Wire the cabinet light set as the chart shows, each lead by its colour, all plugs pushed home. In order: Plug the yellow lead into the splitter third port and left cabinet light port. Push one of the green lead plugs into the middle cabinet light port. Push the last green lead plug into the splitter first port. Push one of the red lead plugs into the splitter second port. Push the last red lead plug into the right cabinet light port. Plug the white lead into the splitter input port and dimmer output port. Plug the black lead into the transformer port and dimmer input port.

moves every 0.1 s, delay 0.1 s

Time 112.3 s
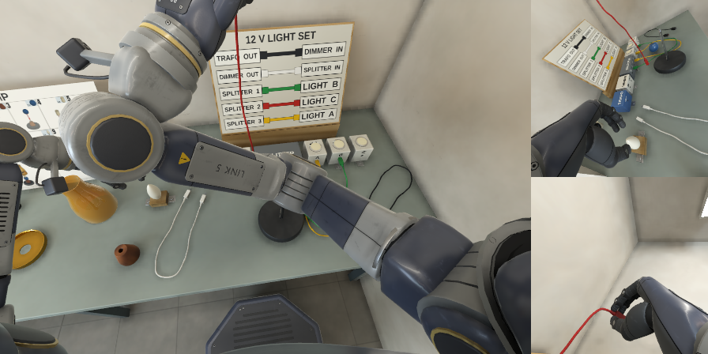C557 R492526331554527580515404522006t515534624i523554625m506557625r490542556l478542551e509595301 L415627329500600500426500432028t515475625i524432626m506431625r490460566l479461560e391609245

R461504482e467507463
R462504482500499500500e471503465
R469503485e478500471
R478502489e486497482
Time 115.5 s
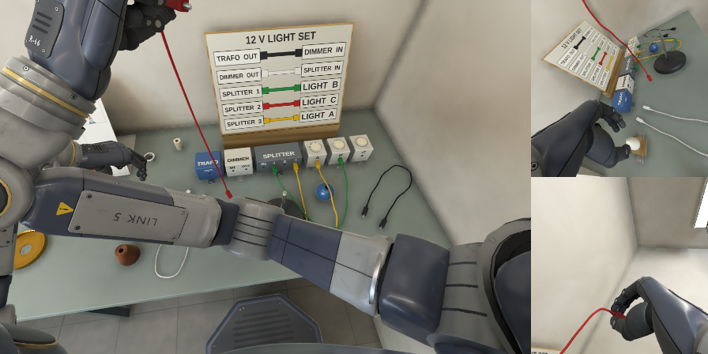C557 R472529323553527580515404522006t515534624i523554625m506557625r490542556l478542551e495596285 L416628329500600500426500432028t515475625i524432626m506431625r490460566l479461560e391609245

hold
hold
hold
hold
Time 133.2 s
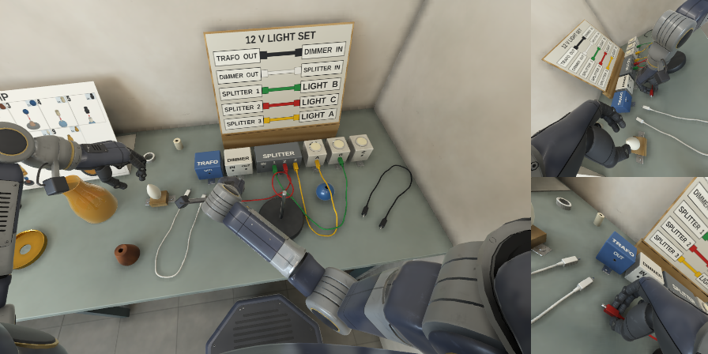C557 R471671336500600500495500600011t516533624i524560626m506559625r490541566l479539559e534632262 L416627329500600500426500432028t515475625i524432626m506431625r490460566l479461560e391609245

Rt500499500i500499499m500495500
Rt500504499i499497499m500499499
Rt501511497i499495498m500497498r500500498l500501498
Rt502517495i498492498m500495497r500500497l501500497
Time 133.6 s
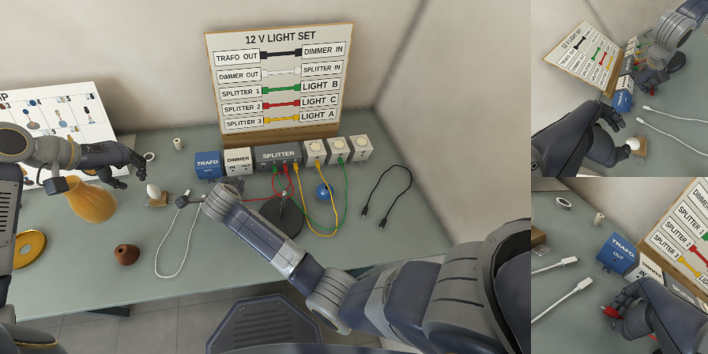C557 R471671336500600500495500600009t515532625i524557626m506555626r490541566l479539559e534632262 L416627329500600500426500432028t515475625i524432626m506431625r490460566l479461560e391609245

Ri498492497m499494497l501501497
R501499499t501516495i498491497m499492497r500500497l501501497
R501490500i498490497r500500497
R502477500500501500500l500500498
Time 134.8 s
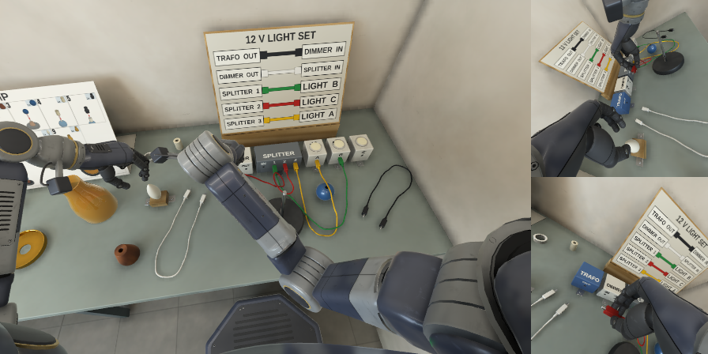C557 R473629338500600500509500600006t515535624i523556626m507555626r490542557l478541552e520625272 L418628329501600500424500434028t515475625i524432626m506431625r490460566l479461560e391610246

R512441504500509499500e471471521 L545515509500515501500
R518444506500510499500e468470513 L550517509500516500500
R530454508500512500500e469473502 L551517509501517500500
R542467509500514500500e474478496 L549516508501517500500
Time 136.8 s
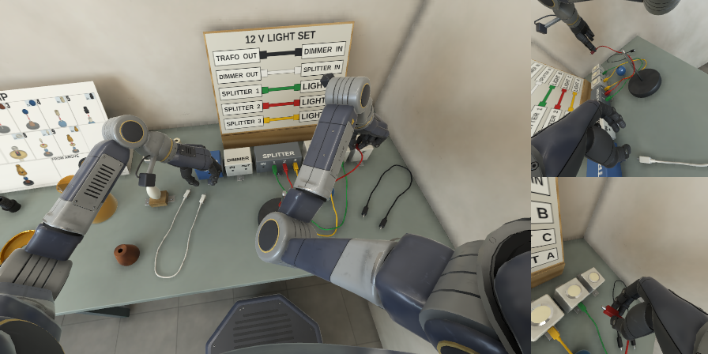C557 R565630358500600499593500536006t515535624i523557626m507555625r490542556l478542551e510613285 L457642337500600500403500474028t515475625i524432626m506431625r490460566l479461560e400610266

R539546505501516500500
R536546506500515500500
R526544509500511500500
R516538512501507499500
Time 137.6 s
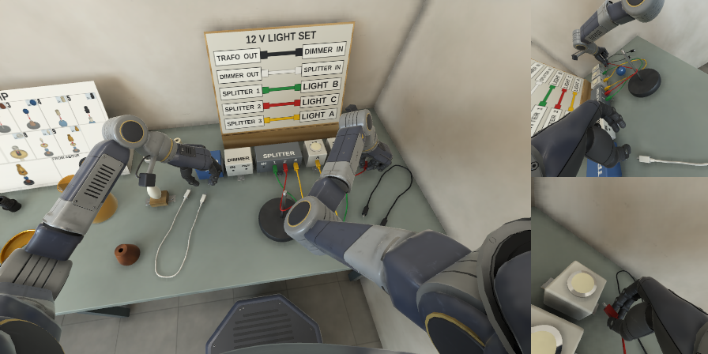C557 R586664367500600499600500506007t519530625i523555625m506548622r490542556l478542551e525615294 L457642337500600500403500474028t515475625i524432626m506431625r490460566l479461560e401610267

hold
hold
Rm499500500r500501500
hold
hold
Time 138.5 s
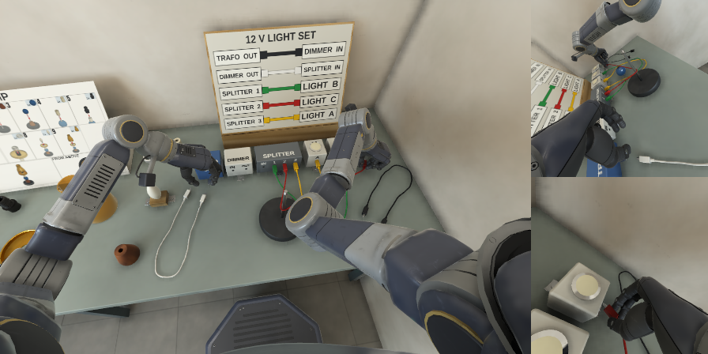C557 R586664367499600499600501505007t519530625i523555625m505548622r490543556l478542551e525614295 L457642337500600500403500474028t515475625i524432626m506431625r490460566l479461560e401610266

hold
L502499499
hold
R500493497501499499500
R494487492501498498500
R487480485501496498500
R480474479500495498500e482506477
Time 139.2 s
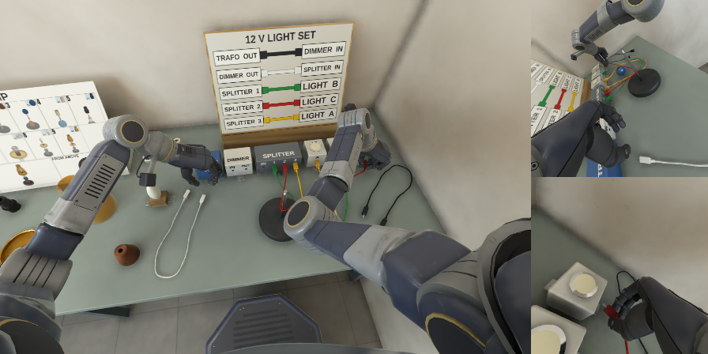C557 R584662365500600500600500506006t517531625i523555625m505549623r490543556l478542551e523615292 L457642337500600500403500474028t515475625i524432626m506431625r490460566l479461560e400610266

R475471476500495497500m501496498
R474470475500495497500
R474470475500496497500
R474470475500496498500
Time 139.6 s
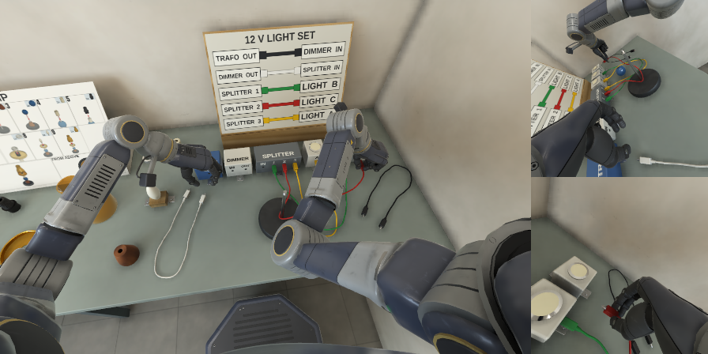C557 R575651356505600501599495513006t515534624i523556626m506552624r490543556l478542551e516619281 L457642337500600500403500474028t515475625i524432626m506431625r490460566l479461560e400610266

R474470475500495498500
R473470475500495497500
R472469476501494496500
R470468476501494496500
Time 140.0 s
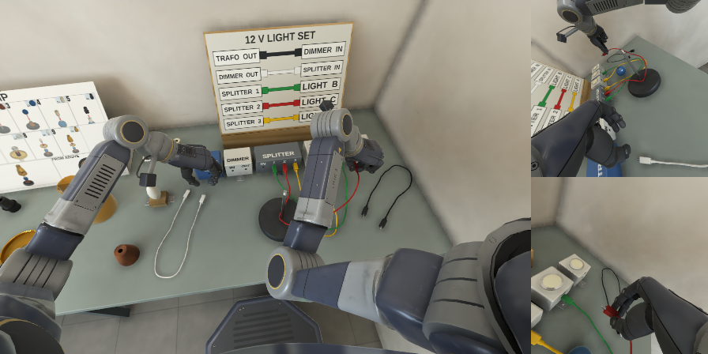C557 R563638346509600502598491519006t515534624i523556626m506552624r490543556l478542551e513622270 L457642337500600500403500474028t515475625i524432626m506431625r490460566l479461560e400610266

R468467476500494495500e491499482
R467467477501494495500e490498484
R466466477502493494500e486494483
R464465478502493493500e476487478
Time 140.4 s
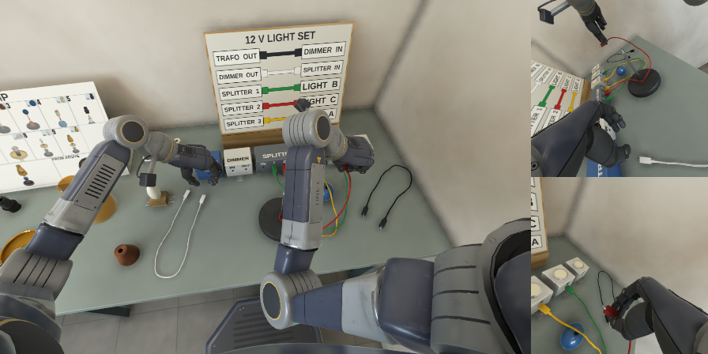C557 R550624336516599506595483527006t515534624i523556626m506552624r490543556l478542551e511623261 L457642337500600500403500474028t515475625i524432626m506431625r490460566l479461560e400610266

R463465478502493493500e473482476
R464465478502493493500e475481475
R465465479502493493500e476479474
R465465481503493493500e479479476
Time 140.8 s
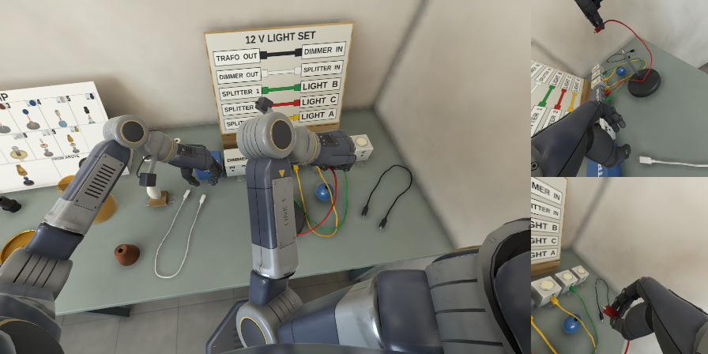C557 R534608327526596512589471536006t515534624i523556626m506552624r490543556l478542551e501617251 L457642337500600500403500474028t515475625i524432626m506431625r490460566l479461560e400610267

R465464485503493493500e484483483
R465463488504493492500e487485491
R466462493504494491500e488485496
R468460498505494491500e486483501
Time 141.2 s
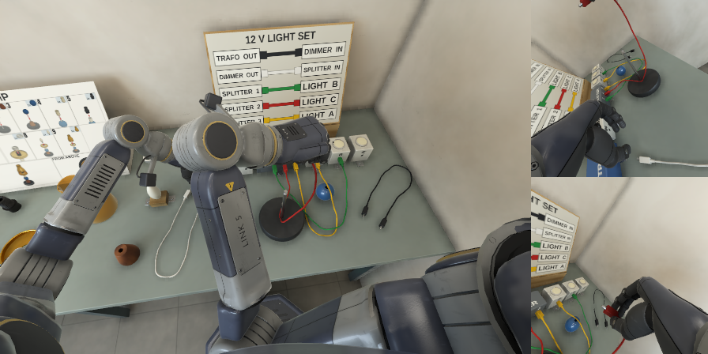C557 R519592321535591520580459544006t515534624i523556626m506552624r490543556l478542551e494609243 L457642337500600500403500474028t515475625i524432626m506431625r490460566l479461560e400610267

R469459503506494491500e485481504
R471459507506494491500
R479459514505495492500
R491460523505496493500
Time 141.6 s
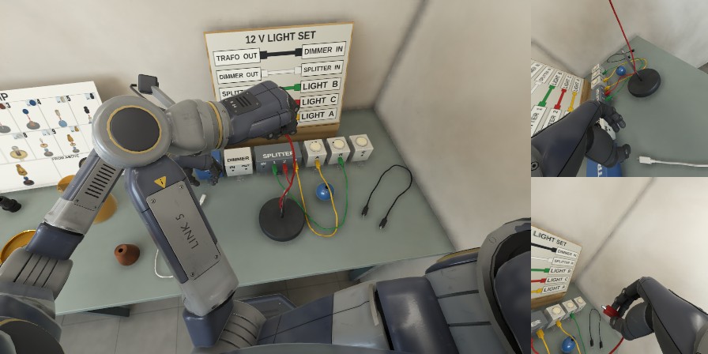C557 R505574323546583531569445547006t515534624i523556626m506552624r490543556l478542551e487600244 L457642337500600500403500474028t515475625i524432626m506431625r490460566l479461560e401610267

R504464531505497495500e489480523
R516470537503498497500e491481525
R520477534502499498500e495486528
R518483527502500498500e499492526
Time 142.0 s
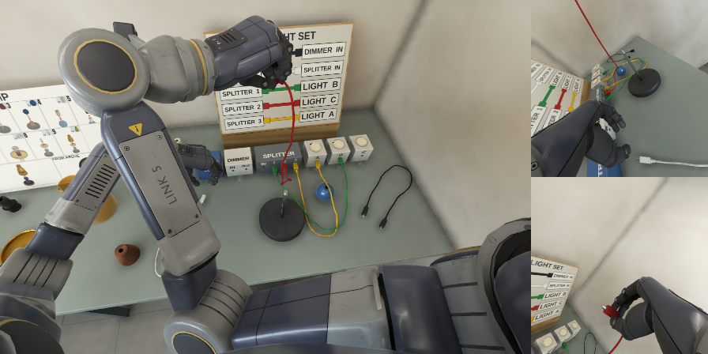C557 R505558336551577537562437546006t515534624i523556626m506552624r490543556l478542551e482591254 L457642337500600500403500474028t515475625i524432626m506431625r490460566l479461560e401610267

R512489517
R506495506
Rt501513497i499493498m499497499
R501499498
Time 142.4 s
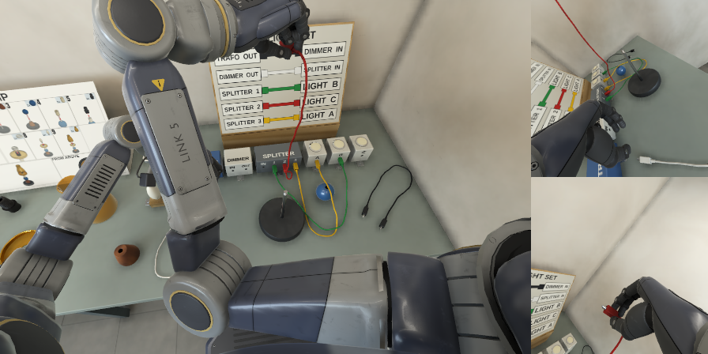C557 R510553345552576538561435545006t515534624i523556626m506552624r490543556l478542551e482589261 L457642337500600500403500474028t515475625i524432626m506431625r490460566l479461560e401610266

Rt501513496
Ri499491497m500495498
hold
R509502501
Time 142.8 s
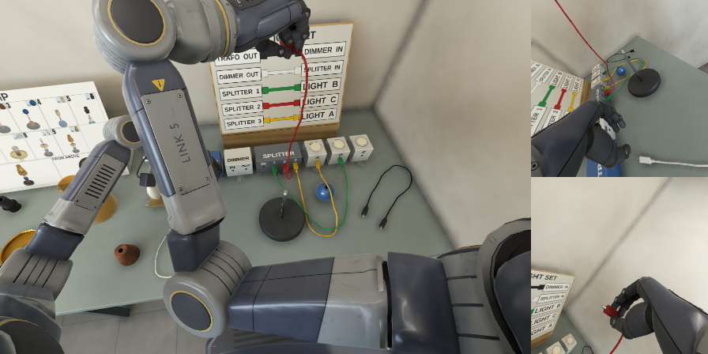C557 R510552345552576539561435545006t515534625i524557626m506553625r490543556l478542551e482588261 L457642337500600500403500474028t515475625i524432626m506431625r490460566l479461560e401610266

R521506503499502502500
R535510506498504504500
R547513509497506504500e504502514
R552516511496506505500e504500516
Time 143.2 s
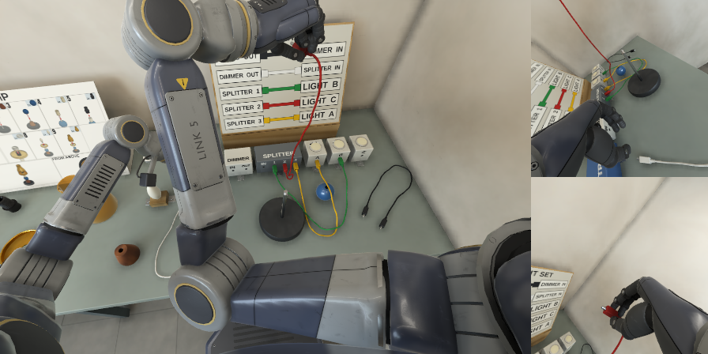C557 R518555347551578536564437544006t515534625i525556626m506553625r490543556l478542551e483590264 L457642337500600500403500474028t515475625i524432626m506431625r490460566l479461560e401610267

R553516510497506506500e504498519
R552517510497506506500t501515495i497491497e505498521
R551519510497506506500t501517495m499494497e507497524
R549524510497507506500t502519494i497490496m499493496e508498523
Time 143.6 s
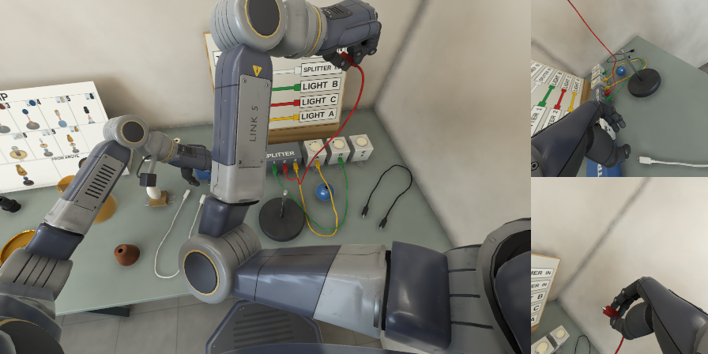C557 R543564352547585525574447541006t515534625i525556626m506553625r490543556l478542551e485589274 L457642337500600500403500474028t515475625i524432626m506431625r490460566l479461560e400610266

R546529509496507506500
R542534509496507507500t502518494
R538540508496507508500m500493497
R533544507496507509500e512503518
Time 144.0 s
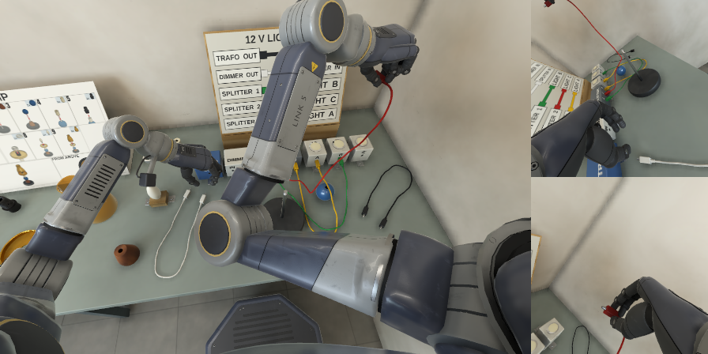C557 R562578356540590515584457535005t515534625i524556626m505553625r490543556l478542551e490590284 L457642337500600500403500474028t515475625i524432626m506431625r490460566l479461560e400610266

R528546506496507509500e511502516
R525547506496507509500e513504516
R525548505496507509500e515506516
R523549505496507509500e516507515
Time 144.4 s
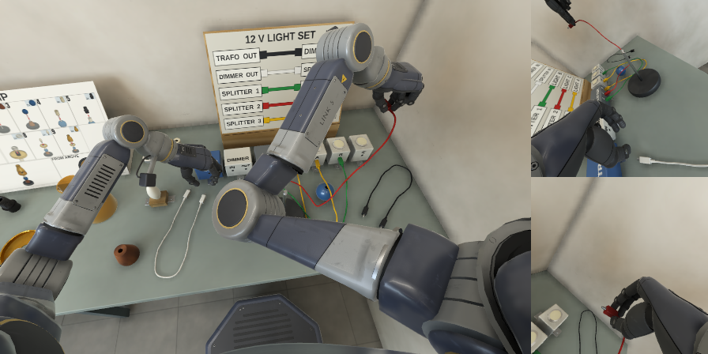C557 R574599359528596505592472527005t515534625i524556626m506553625r490543556l478542551e496591291 L457642337500600500403500474028t515475625i524432626m506431625r490460566l479461560e400610266

R521550505496506508500e516507514
R519551504497506508500e516508512
R516552502498506508500e517509511
R513552501498505507500e516510508
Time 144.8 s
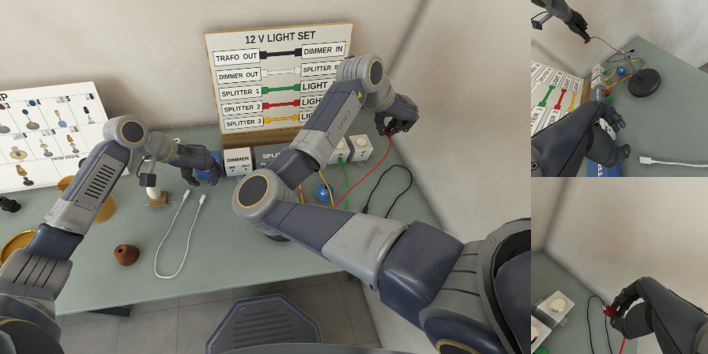C557 R581620361517599498597484520005t515534625i524556626m506553625r490543556l478542551e501594295 L457642337500600500403500474028t515475625i524432626m506431625r490460566l479461560e400610266

R511553501498504507500e516511507
R509553501498504506500e517512506
R508553500498504506500e518512505
R506550503499503505500e518511505
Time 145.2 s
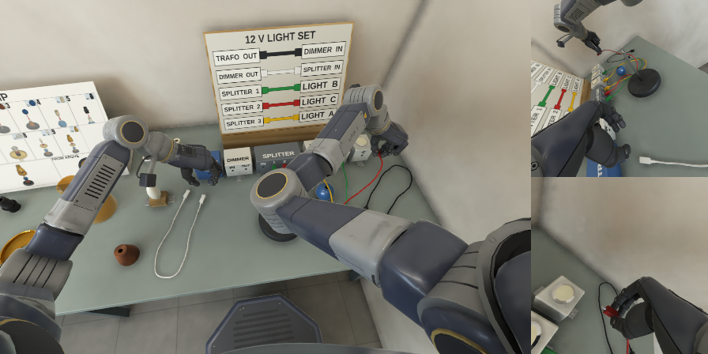C557 R586643361506600494599495513005t515534625i524556626m506553625r490543556l478542551e508599298 L457642337500600500403500474028t515475625i524432626m506431625r490460566l479461560e400610266

R503543508e518509506
R500529511500501501500
R498513512
R499503509
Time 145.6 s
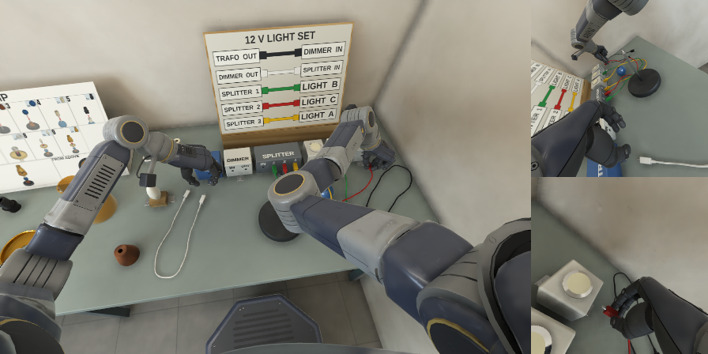C557 R587663365501600492599500510005t515534625i524556626m506553625r490543556l478542551e516603300 L457642337500600500403500474028t515475625i524432626m506431625r490460566l479461560e400610266

R499499504
hold
R500499499
hold
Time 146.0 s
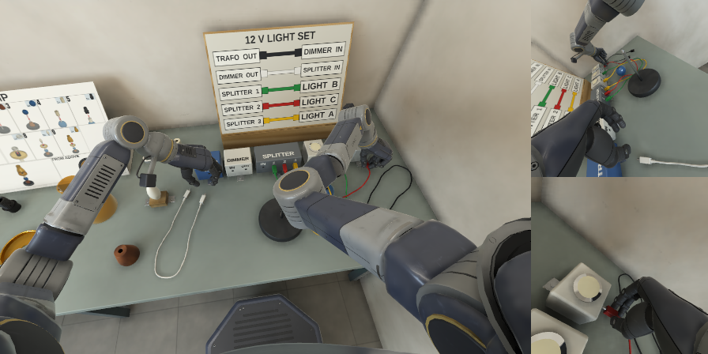C557 R586664367501600492600500510005t515534625i524556626m506553625r490543556l478542551e517603302 L457642337500600500403500474028t515475625i524432626m506431625r490460566l479461560e400610266

hold
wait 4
R499500500499501500500t503523491i497487495m499490495
R498500503497502500500t503525491i497486495
R499499505496503499500
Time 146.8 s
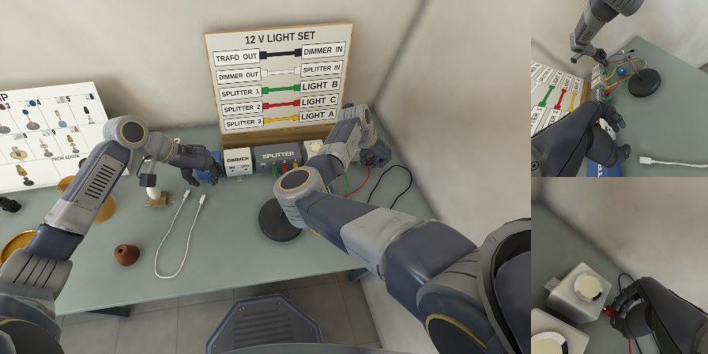C557 R586664368501600491600500509005t515534625i524556626m505553625r490543556l478542551e518602302 L457642337500600500403500474028t515475625i524432626m506431625r490460566l479461560e400610266

R500499505497503499500
R500499504
R499498502t503525490i496485494m501490494
R498497501
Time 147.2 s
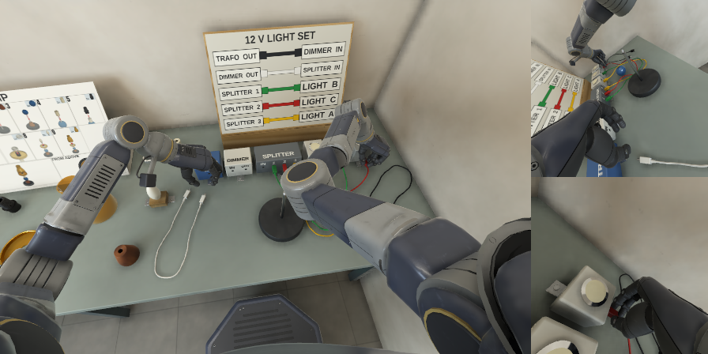C557 R586664370502599487600499506004t514535625i525556626m505553625r490543556l478542551e521601305 L457642337500600500403500474028t515475625i524432626m506431625r490460566l479461560e400610266

R497498502500500500500
R497498504
R497498505
R496498506
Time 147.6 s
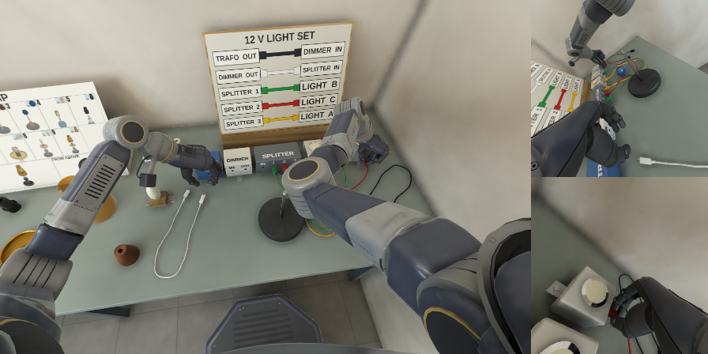C557 R585663370502599486600499505004t515535625i526556626m508553625r490543556l478542551e521600306 L457642337500600500403500474028t515475625i524432626m506431625r490460566l479461560e400610266

R495498508
R495497509
R494497510
R493497511
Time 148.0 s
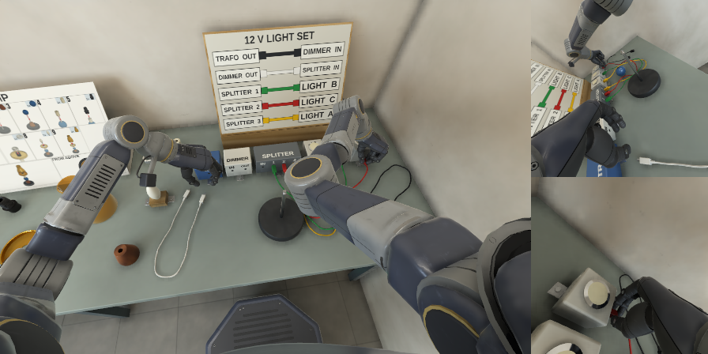C557 R585663372502599485600499505004t514536625i526556626m508553625r490543556l478542551e523599308 L457642337500600500403500474028t515475625i524432626m506431625r490460566l479461560e400610267

R493497512
R493497513502498501500
R494498512
R493498514
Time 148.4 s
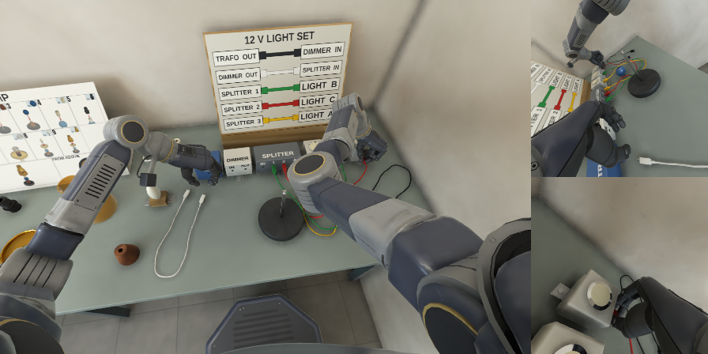C557 R585663373502599484600499504004t514535625i526556627m508553625r490543556l478542551e524599309 L457642338500600500403500474028t515475625i524432626m506431625r490460566l479461560e400610267

R500500500500500500500
hold
hold
hold
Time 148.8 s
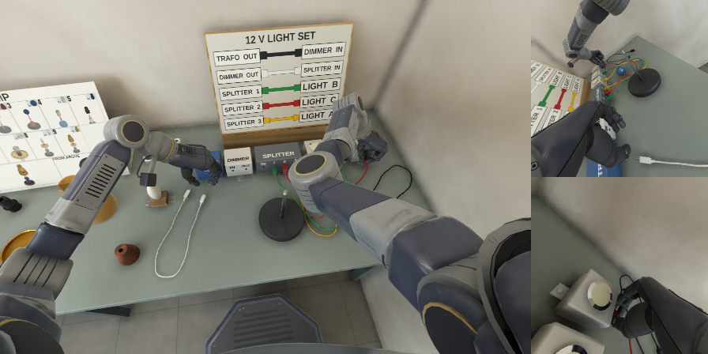C557 R586663372502599483600498503004t515535625i526556627m508553625r490543556l478542551e525599308 L457643337500600500403500474028t515475625i524432626m506431625r490460566l479461560e400610266

hold
hold
R499500500
R499500498
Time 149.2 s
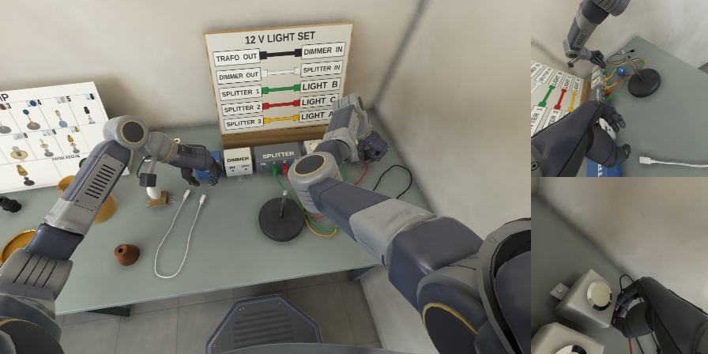C557 R585663372502599484600499504004t515535625i526556627m508553625r490543556l478542551e524599309 L457642337500600500403500474028t515475625i524432626m506431625r490460566l479461560e400610267

R499500496
R500500495
R500500495
hold
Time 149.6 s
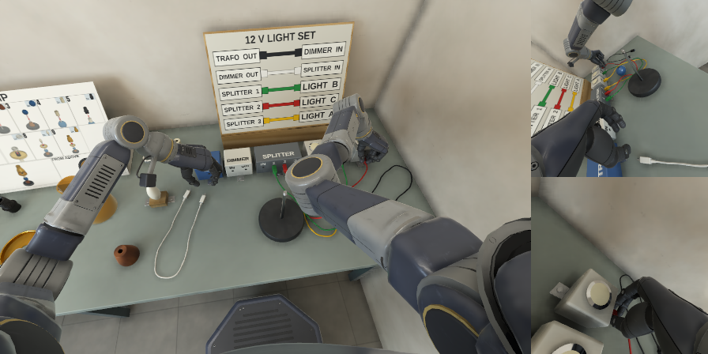C557 R585663371502599485600499504004t516535625i526556627m508553625r490543556l478542551e523600307 L457642337500600500403500474028t515475625i524432626m506431625r490460566l479461560e400610266

hold
R500499498500500500500
Rt500525490m497489495
hold
hold
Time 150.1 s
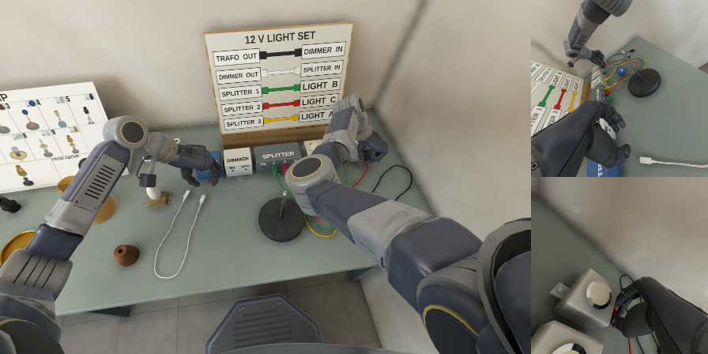C557 R585663371502599485600499504004t516535625i526557627m508553625r490543556l478542551e523600307 L457642337500600500403500474028t515475625i524432626m506431625r490460566l479461560e400610266

Rt503525490
Rt503524490i495485494
Rt502516494i497491496m499496497r500499502l500500501
Rt501502498i498502498m500506499r500499504l501499503
Rt500494500i499509499m500512500r500498506l501498505
Rt500492500i499508499m500513501
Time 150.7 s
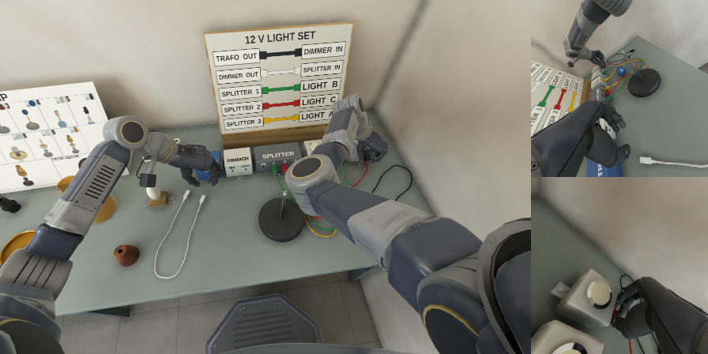C557 R585663371502599484600499504009t516534624i524560625m506557624r490541560l479541554e523600307 L457642337500600500403500474028t515475625i524432626m506431625r490460566l479461560e400610266

Rt499492500i499507499
Rt500496500i499502500m500503500r500500502l500500502
Rt500499500r500500502
R501498499m500499500l500500502 L500501500500501500500
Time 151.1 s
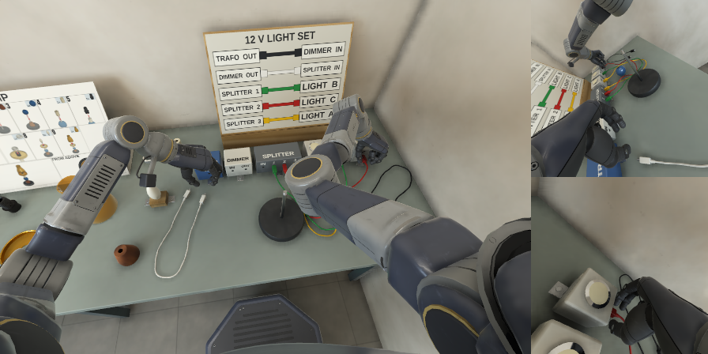C557 R585663371502599484600499504024t515527624i524566625m506566625r490541563l479540557e523600307 L457642337500600500403500474028t515475625i524432626m506431625r490460566l479461560e400610266

R501492497r500500502l500500502 L497507500500506500500
R500486494m500500501 L494514500500511500500
R496478493r500500502 L491521501500516500500
R491472493t500498500i500502500m500502500l500499501 L489526502500519500500
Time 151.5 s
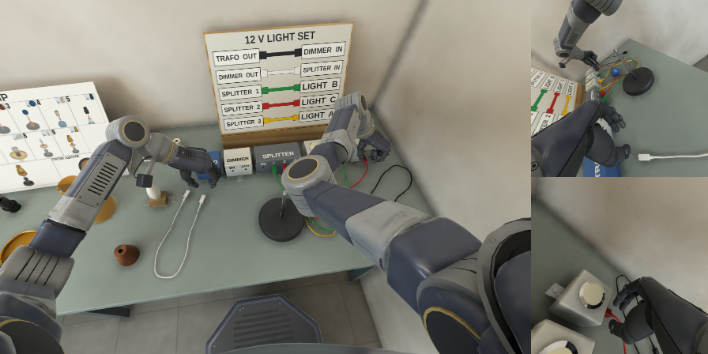C557 R585659370502599485600499504023t515528624i523566625m506566626r490541565l479540559e521599306 L455647337500600500401500486028t515475625i524432626m506431625r490460566l479461560e401610267

R484469493500500501500 L488527503500520500500
R479470492i500502500m500502499e480488496 L489526503501519500500
R481475493 L491521502501516500500
R487482494m500501500 L494514500500512500500
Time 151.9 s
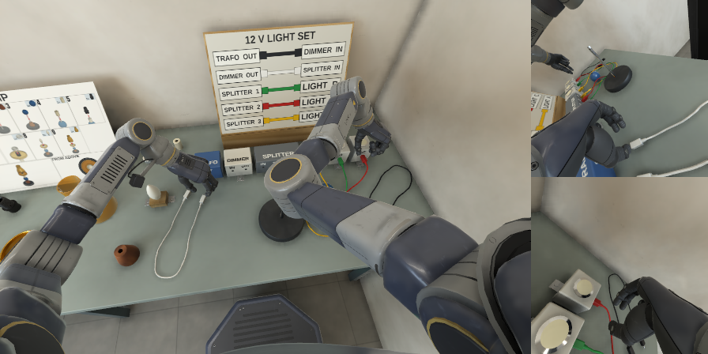C557 R578646367501599485600500504027t515526624i523568625m506568625r490541566l478539560e513596304 L450659339500600500401500515028t515475625i524432626m506431625r490460566l479461560e403608273

R494490496 L497507500500506500500
hold
R501499499
hold
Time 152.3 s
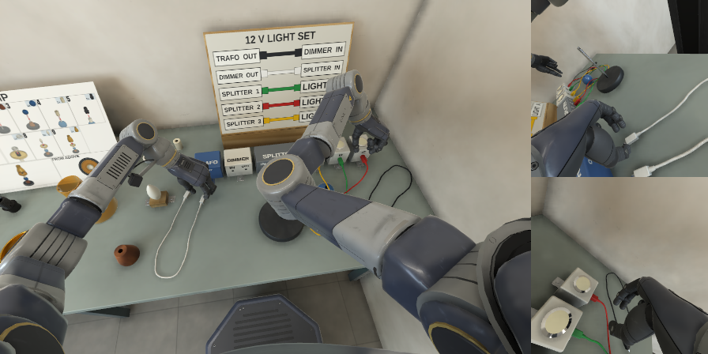C557 R575642366501599485600500504027t515526624i523568625m506568625r490541566l478539560e510594303 L449662339500600500403500523028t515475625i524432626m506431625r490460566l479461560e405607276

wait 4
L499499499
hold
hold
L500501498
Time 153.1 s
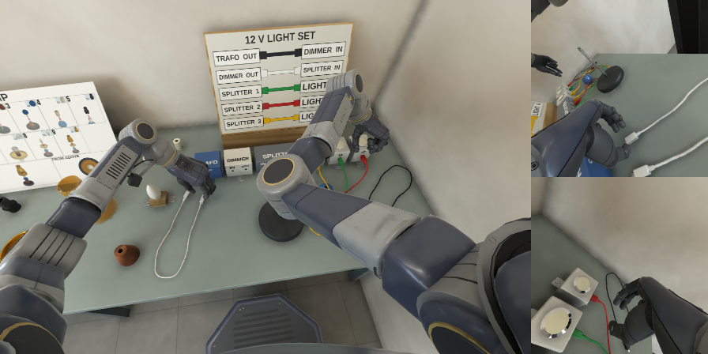C557 R575642366501599485600500504027t515526624i523568625m506568625r490541566l478539560e510594303 L449662339500600500403500523028t515475625i524432626m506431625r490460566l479461560e404607276

L501509494
L501516491t500497500i500502500m500503500
L500518492t501494499i500503499m500502499
L500516494t500498500i500502500m500502500
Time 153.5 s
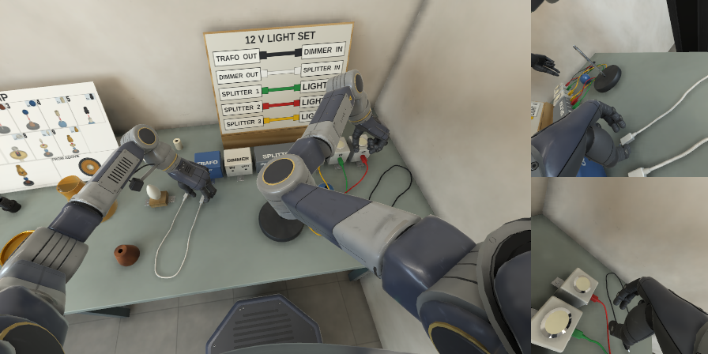C557 R575642366501599485600500504027t515526624i523568625m506568625r490541566l478539560e510594303 L449666338500600500403500523028t515475625i524432626m506432625r490460566l479461560e405609274

L500511496e500500500
L500506498t500497500i500503500m500503500
L500503499t500496500i500505500m500505500
Lt500496500i500506500
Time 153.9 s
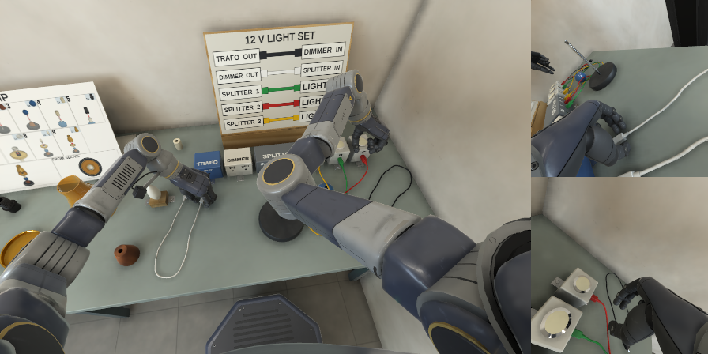C557 R575642366501599485600500504027t515526624i523568625m506568625r490541566l478539560e510594303 L448671336500600500403500523022t515471624i524434626m506434625r490460566l479461560e405610273

Lt500495500i500505500m500504500
Lt500495500i500506500m500505500
Lt500494499i500506499
Lt500493499i500506499m500505500
